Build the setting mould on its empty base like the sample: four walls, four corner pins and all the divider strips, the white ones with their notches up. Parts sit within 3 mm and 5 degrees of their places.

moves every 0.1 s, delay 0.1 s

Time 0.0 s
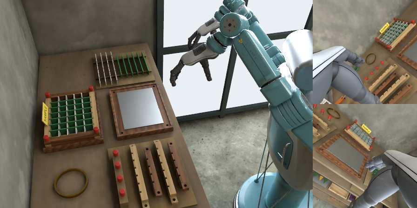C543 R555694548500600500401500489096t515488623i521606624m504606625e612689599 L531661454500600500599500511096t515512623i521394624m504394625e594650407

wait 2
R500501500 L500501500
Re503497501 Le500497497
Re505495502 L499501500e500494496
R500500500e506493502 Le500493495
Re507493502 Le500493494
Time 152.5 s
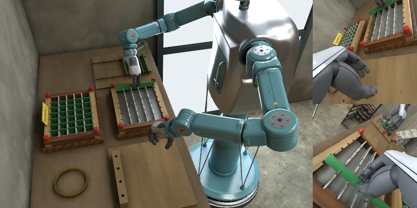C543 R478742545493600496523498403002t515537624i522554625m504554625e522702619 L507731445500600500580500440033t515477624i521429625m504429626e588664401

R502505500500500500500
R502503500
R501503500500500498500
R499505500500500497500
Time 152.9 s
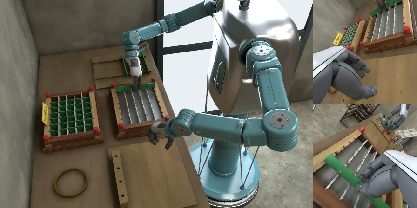C543 R478744545493600496523498403002t515537624i522554625m504554625e522703619 L507731445500600500580500440033t515477624i521429625m504429626e588664401

R498509499501500497500
R498512499501500498500
R499513500
R500512500
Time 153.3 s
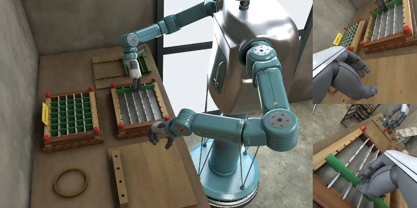C543 R478748544496600497523498403002t515537624i522554625m504554625e522704617 L507731445500600500580500440033t515477624i521429625m504429626e588664401

R500509500
R500506500
R500503500
hold
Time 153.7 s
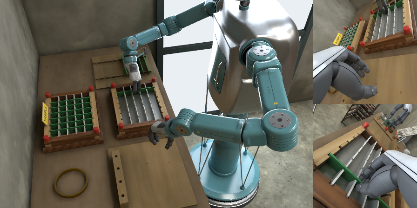C543 R478751545496600497523498403002t515537624i522554625m504554625e522705617 L507731445500600500580500440033t515477624i521429625m504429626e588664401

hold
hold
hold
R500500501
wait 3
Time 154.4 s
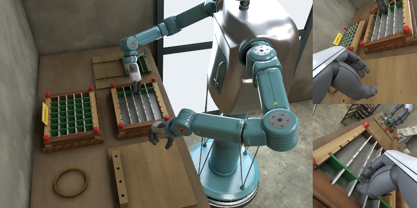C543 R478752545496600497523498403002t515537624i522554625m504554625e523705617 L507731445500600500580500440033t515477624i521429625m504429626e588664401

Rt500501500
Rt500499500i501500500m500499500
Ri500501500m500501500
Rt500498500i500502500m500502500
Rt500498500i500503500m500503500
Rt500497500i500504500m500504500
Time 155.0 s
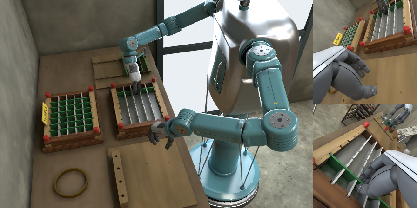C543 R478752545496600497523498403006t515535624i522555625m504556625e523705617 L507731445500600500580500440033t515477624i521429625m504429626e588664401

Ri500505500m500504500
hold
Ri500503500m500501500
Ri500502500
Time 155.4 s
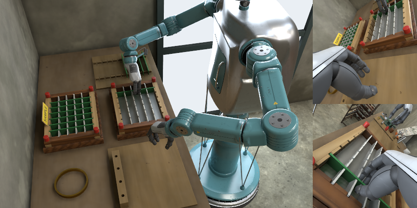C543 R478752545496600497523498403012t515533624i522560625m504559625e523705617 L507731445500600500580500440033t515477624i521429625m504429626e588664401

R500494500
R500483500
R498473507500501500500
R495468518500504499500m500501500
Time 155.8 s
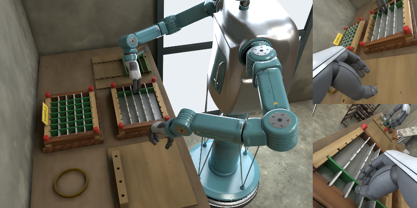C543 R477745546496600497522498402012t515533624i522561625m504559625e522703618 L507731445500600500580500440033t515477624i521429625m504429626e588664401

R492473526500509499500
R491486526500515500500i499499500
R492496523500518500500e510496524
R493499522500519499500
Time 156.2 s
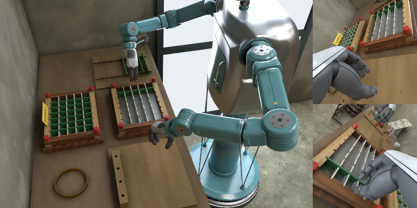C543 R474738556496600498503498400013t515533624i521561625m504560625e524700628 L507731445500600500580500440033t515477624i521429625m504429626e588664401

R493499521500519499500
R493501521500520499500
R493501521501520500500
R494500521501519500500
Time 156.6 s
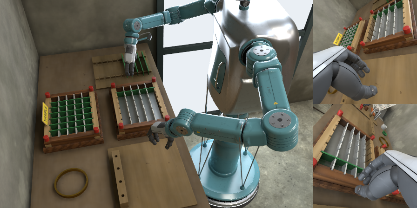C543 R471738565497600499474498403012t515533624i521560625m504560625e529699636 L507731445500600500580500440033t515477624i521429625m504429626e588664401

R494500520500519499500
R493500521500519499500
R493500521500519500500
R493500521500519500500
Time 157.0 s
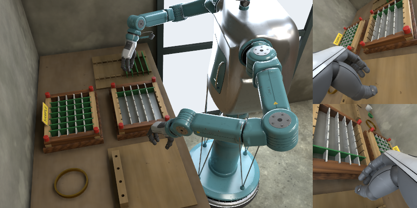C543 R468738574498600500449499414012t515533624i521560625m504560625e533699642 L507731445500600500580500440033t515477624i521429625m504429626e588664401

R494500521500519499500
R493500521500519499500
R493500521500519500500
R493500521500519500500
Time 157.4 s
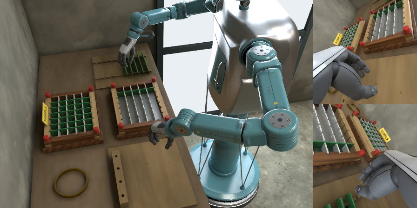C543 R466738582499600500429499429012t515533624i521560625m504560625e536698645 L507731445500600500580500440033t515477624i521429625m504429626e588664401

R494501521500519500500
R493501521500519500500
R493501520500519499500
R493502521500519499500
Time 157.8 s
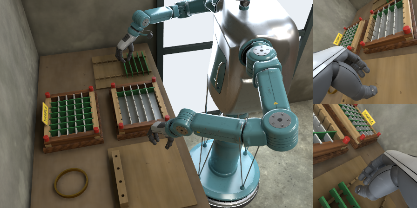C543 R463738592500600500411500455012t515533624i521560625m504560625e540698648 L507731445500600500580500440033t515477624i521429625m504429626e588664401

R492505524500518500500
R491510529500516500500
R492517527500512500500
R494524519
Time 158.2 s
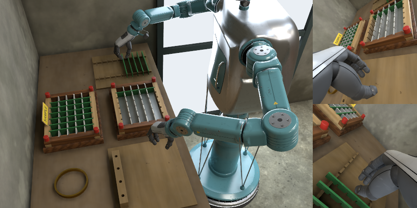C543 R459742603500600500403500477012t515533624i521560625m504560625e542699649 L507731445500600500580500440033t515477624i521429625m504429626e588664401

R497522510
R499511503500500500500
hold
R500500500
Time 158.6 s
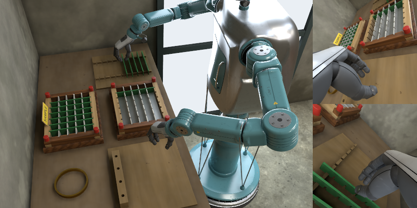C543 R458748605500600500402500478012t515533624i521560625m504560625e544700649 L507731445500600500580500440033t515477624i521429625m504429626e588664401

R500500500
R500502500
R500510500
R500518500
R500519500
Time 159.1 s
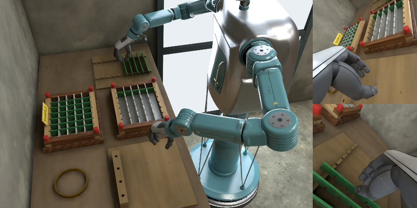C543 R458750605500600500403500478012t515533624i521560625m504560625e544701649 L507731445500600500580500440033t515477624i521429625m504429626e588664401

R500515500
R500509500
hold
hold
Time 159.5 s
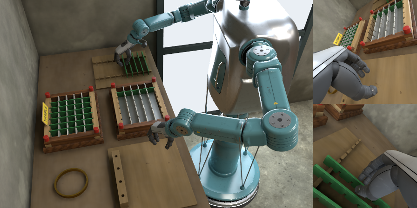C543 R458756605500600500403500478012t515533624i521560625m504560625e544703647 L507731445500600500580500440033t515477624i521429625m504429626e588664401

R500500500t500503500i500498500m500497500
Rt500505500i500496500m500495500
Rt500505500i500496500m500495500
Rt500505500i500495500m500494500
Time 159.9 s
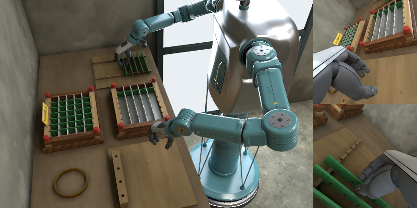C543 R458756605500600500403500478005t515537625i521557625m504556626e544703647 L507731445500600500580500440033t515477624i521429625m504429626e588664401

Rt500505500i500495500m500494500
Rt500500499i500495500m500499500
R500500500500499500500t500503499i500499500m500499499
Ri500500499
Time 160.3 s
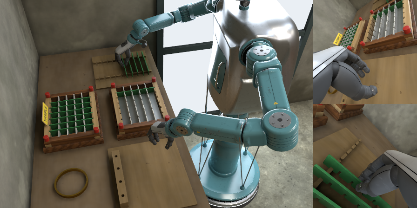C543 R458756605500600500403500478002t515537625i521553626m504554626e544703647 L507731445500600500580500440033t515477624i521429625m504429626e588664401

R500499500
R500490500
R500478500
R500465497
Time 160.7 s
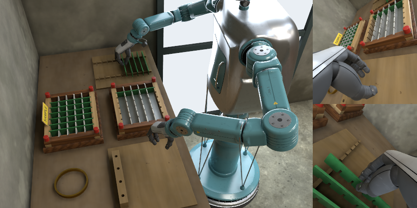C543 R458753605500600500403500477001t515538625i521555625m504554626e544703648 L507731445500600500580500440033t515477624i521429625m504429626e588664401

R502458493
R506462481500495500500
R510474470500489500500
R510486468500484500500
